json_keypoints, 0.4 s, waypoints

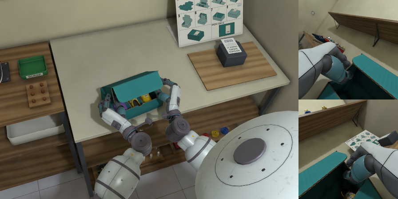R 791 -125 920, 89 39 -22, 44 -83 35, 5, tips 24 45 154, 29 77 158, 6 64 153. L 768 97 923, 96 -19 -20, -25 -91 -34, 0, tips 25 -47 153, 31 -71 157, 6 -64 153. Base. Camera -12 283 1995, 54 -26 -80, -35 -94 7
{"right": {"points": [683.8, -171.6, 946.9, 785.7, -115.0, 915.7, 796.6, -135.2, 924.2], "thumb": [23.7, 45.2, 153.8], "index": [29.5, 76.5, 157.6], "middle": [6.0, 63.8, 153.1]}, "left": {"points": [652.6, 119.1, 947.6, 765.5, 87.7, 919.7, 770.4, 106.0, 926.6], "thumb": [24.7, -47.2, 153.0], "index": [30.9, -71.4, 157.1], "middle": [6.5, -64.2, 153.0]}, "base": [0.0, 0.0, 0.000]}

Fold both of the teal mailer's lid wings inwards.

{"right": {"points": [686.1, -171.0, 945.9, 782.3, -104.5, 910.1, 803.7, -143.4, 926.6], "thumb": [22.0, 33.3, 152.8], "index": [30.3, 86.1, 153.8], "middle": [5.9, 80.0, 154.2]}, "left": {"points": [655.3, 118.0, 944.8, 767.2, 85.2, 914.7, 772.6, 103.5, 921.8], "thumb": [22.4, -59.4, 148.9], "index": [29.4, -53.0, 150.9], "middle": [5.8, -63.8, 152.4]}, "base": [0.1, 0.1, 0.000]}
